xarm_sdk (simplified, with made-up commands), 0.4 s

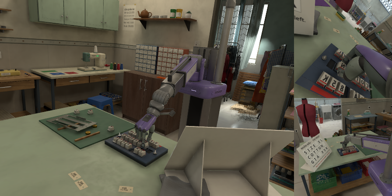R 735 252 54, 0 0 -100, 99 11 0, 3, tips 15 30 121, 16 65 123, 7 33 76, -8 29 69, -17 31 61. Base. Camera 1357 857 518, -68 -68 -27, -72 69 8
arm.set_servo_cartesian([734.6, 252.4, 54.2, -179.9, -0.1, 96.5])
arm.set_gripper_position(31)
arm.move_thumb(15.1, 30.5, 121.4)
arm.move_index(15.6, 64.7, 122.6)
arm.move_middle(7.0, 33.0, 75.9)
arm.move_ring(-7.8, 29.5, 68.9)
arm.move_little(-16.9, 30.5, 61.2)
base.move(0.0, 0.0, 0.0)

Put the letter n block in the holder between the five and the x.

arm.set_servo_cartesian([734.2, 252.9, 45.0, -179.9, -0.1, 96.5])
arm.set_gripper_position(0)
arm.move_thumb(15.4, 35.8, 119.7)
arm.move_index(16.3, 59.5, 121.6)
arm.move_middle(7.1, 32.7, 76.4)
arm.move_ring(-8.0, 29.5, 67.3)
arm.move_little(-16.3, 30.8, 62.5)
base.move(-0.2, 0.0, 0.0)
